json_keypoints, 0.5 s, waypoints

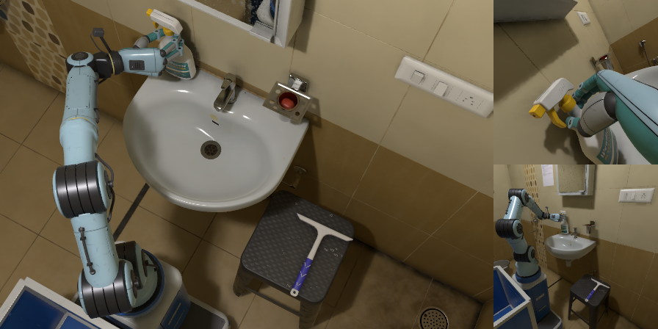R 846 175 1020, 95 -4 -31, 0 -99 10, 23, tips 17 34 148, 28 74 149, 8 76 149, -12 51 67, -26 49 61. Camera 74 -446 2456, 34 17 -93, 47 -88 1
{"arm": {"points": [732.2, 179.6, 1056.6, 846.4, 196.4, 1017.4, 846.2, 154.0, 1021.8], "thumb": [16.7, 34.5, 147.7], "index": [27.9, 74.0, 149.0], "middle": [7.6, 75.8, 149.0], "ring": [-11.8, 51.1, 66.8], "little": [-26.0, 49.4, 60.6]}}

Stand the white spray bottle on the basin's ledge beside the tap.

{"arm": {"points": [738.7, 179.5, 1038.8, 852.8, 188.9, 1000.4, 852.7, 161.3, 1003.3], "thumb": [21.7, 63.4, 137.7], "index": [26.1, 61.3, 144.4], "middle": [7.1, 62.3, 143.7], "ring": [-12.0, 51.4, 66.6], "little": [-25.6, 49.4, 60.6]}}
